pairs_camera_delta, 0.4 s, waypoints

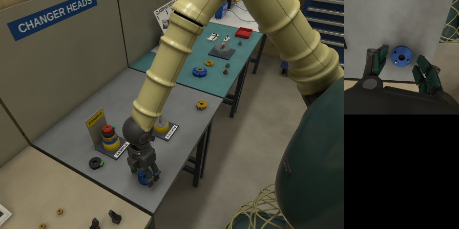R -97 211 817, 1 72 69, 75 45 -48, 72. Camera 755, 0 -72 -70

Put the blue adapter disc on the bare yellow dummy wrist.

position x=+0 y=+12 z=+12 rotation rx=+0.0 ry=+0.0 rz=+0.1
